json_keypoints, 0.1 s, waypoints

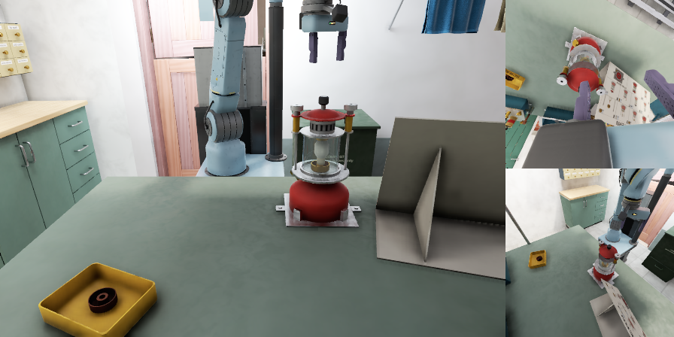R 396 272 348, 1 1 -100, -57 82 0, 72. Base. Camera 1184 180 405, -92 -7 -39, -6 100 -3
{"arm": {"points": [394.8, 271.5, 468.5, 421.9, 234.2, 348.5, 369.8, 310.0, 348.4]}, "base": [0.0, 0.0, 0.000]}

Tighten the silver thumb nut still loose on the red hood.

{"arm": {"points": [393.5, 271.2, 468.8, 420.7, 233.9, 348.8, 367.6, 308.8, 348.7]}, "base": [0.0, -0.3, 0.000]}
